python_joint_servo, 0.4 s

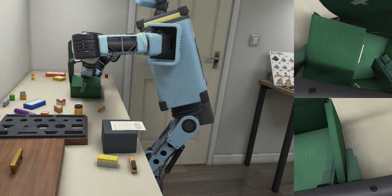R joints 101 32 -102 111 43 -63 72, 515 -72 23, 50 21 -84, 36 -93 -1, 13. L joints 108 48 -100 126 61 -60 109, 448 128 80, 35 -30 -89, 33 -85 42, 110. Torso joints 449. Base. Camera -108 1436 434, 15 -95 -28, -98 -18 9
right.servo_j([1.755, 0.562, -1.779, 1.935, 0.750, -1.093, 1.252])
right.gripper.move(0.013)
left.servo_j([1.888, 0.846, -1.752, 2.207, 1.073, -1.050, 1.910])
left.gripper.move(0.110)
torso.move(0.449)
base.move(0.000, 0.000, 0.000)

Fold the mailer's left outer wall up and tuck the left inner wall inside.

right.servo_j([1.710, 0.559, -1.798, 1.908, 0.656, -1.056, 1.285])
left.servo_j([1.878, 0.848, -1.720, 2.200, 1.060, -0.994, 1.925])
left.gripper.move(0.104)
